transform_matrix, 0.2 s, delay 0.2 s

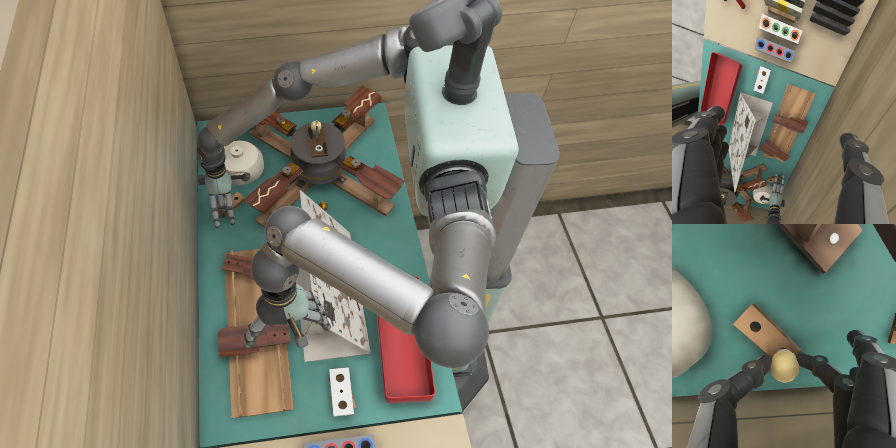R 642 -252 52, 0 1 -100, -10 99 1, 24, tips 0 -21 144, 23 77 145, 0 20 146, -23 85 142. L 407 382 499, 0 0 -100, 94 35 0, 126, tips 0 76 145, 23 -74 147, 0 -74 147, -23 -74 147. Base. Camera 324 859 1565, -2 -56 -83, -100 3 0
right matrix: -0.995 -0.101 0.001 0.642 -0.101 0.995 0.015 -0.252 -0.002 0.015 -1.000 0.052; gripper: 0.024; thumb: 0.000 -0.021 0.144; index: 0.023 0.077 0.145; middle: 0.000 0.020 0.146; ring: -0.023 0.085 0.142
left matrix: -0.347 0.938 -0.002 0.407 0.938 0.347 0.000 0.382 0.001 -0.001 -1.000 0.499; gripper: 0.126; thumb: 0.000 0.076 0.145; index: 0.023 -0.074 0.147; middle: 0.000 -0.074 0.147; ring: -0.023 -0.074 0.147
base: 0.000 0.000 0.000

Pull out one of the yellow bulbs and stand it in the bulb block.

right matrix: -0.995 -0.101 0.001 0.642 -0.101 0.995 0.015 -0.251 -0.003 0.015 -1.000 0.046; gripper: 0.009; thumb: 0.000 0.004 0.133; index: 0.023 0.078 0.145; middle: 0.000 -0.018 0.125; ring: -0.023 0.085 0.143
left matrix: -0.347 0.938 -0.001 0.407 0.938 0.347 0.001 0.382 0.001 -0.001 -1.000 0.499
